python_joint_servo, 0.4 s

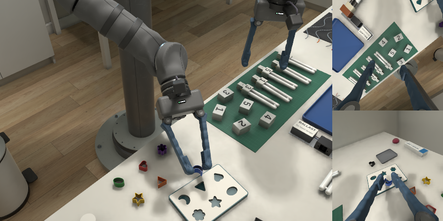R joints 85 8 -124 67 39 -56 -56, 785 -40 847, 85 1 -53, 1 -100 0, 23. L joints 70 33 -62 85 119 -131 68, 596 210 941, 0 0 -100, -42 -91 0, 78. Camera 1138 -224 1395, -68 22 -70, 30 95 0
right.servo_j([1.475, 0.131, -2.169, 1.174, 0.680, -0.975, -0.975])
right.gripper.move(0.023)
left.servo_j([1.218, 0.583, -1.086, 1.486, 2.078, -2.290, 1.187])
left.gripper.move(0.078)

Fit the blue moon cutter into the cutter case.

right.servo_j([1.403, 0.007, -2.108, 0.883, 0.895, -1.141, -0.974])
right.gripper.move(0.019)
